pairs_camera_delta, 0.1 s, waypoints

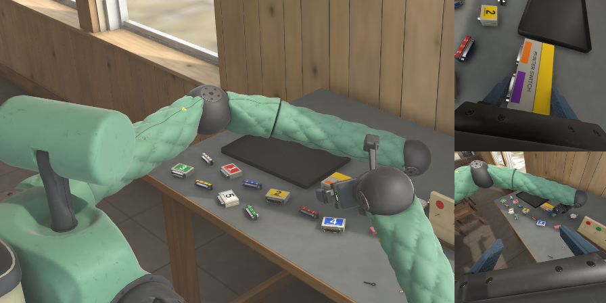R 236 69 1457, -13 0 99, 97 -23 12, 110. L 346 105 1961, -45 43 78, 69 -39 61, 74. Camera 1080, -7 -87 -48

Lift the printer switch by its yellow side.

R: position x=+0 y=+0 z=+0 rotation rx=+0.0 ry=+0.0 rz=-0.1 | L: position x=-2 y=-15 z=-13 rotation rx=+0.4 ry=+0.4 rz=+0.4 grip=-10
